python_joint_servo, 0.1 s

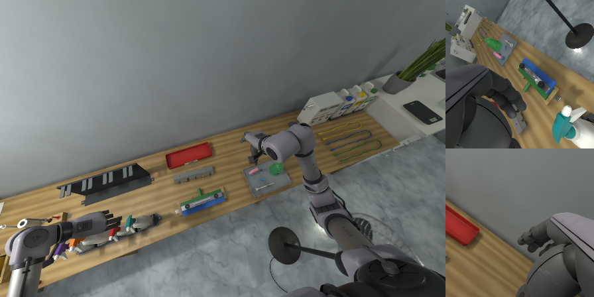R joints 14 28 126 -154 100 -164, 461 -235 475, 0 0 -100, 100 0 0, 96, tips 15 -12 123, 26 105 124, 5 106 125, -16 106 122, -40 102 103. L joints 1 50 100 85 -85 -97, 416 418 334, 27 1 -96, 17 98 5, 49, tips 15 -15 124, 23 -79 125, 5 -79 125, -11 -40 66, -27 -37 59. Torso joints 725. Base. Camera 221 -23 1040, 45 -17 -88, -35 -94 0
right.servo_j([0.251, 0.487, 2.195, -2.685, 1.737, -2.859])
right.gripper.move(0.096)
right.move_thumb(0.015, -0.012, 0.123)
right.move_index(0.026, 0.105, 0.124)
right.move_middle(0.005, 0.106, 0.125)
right.move_ring(-0.016, 0.106, 0.122)
right.move_little(-0.040, 0.102, 0.103)
left.servo_j([0.016, 0.869, 1.748, 1.485, -1.477, -1.688])
left.gripper.move(0.049)
left.move_thumb(0.015, -0.015, 0.124)
left.move_index(0.023, -0.079, 0.125)
left.move_middle(0.005, -0.079, 0.125)
left.move_ring(-0.011, -0.040, 0.066)
left.move_little(-0.027, -0.037, 0.059)
torso.move(0.725)
base.move(0.000, 0.000, 0.000)

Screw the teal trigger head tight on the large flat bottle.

right.servo_j([0.252, 0.488, 2.195, -2.687, 1.738, -2.860])
left.servo_j([-0.042, 0.951, 1.787, 1.564, -1.368, -1.730])
left.gripper.move(0.050)
left.move_thumb(0.015, -0.014, 0.124)
left.move_index(0.024, -0.079, 0.126)
left.move_little(-0.027, -0.037, 0.060)
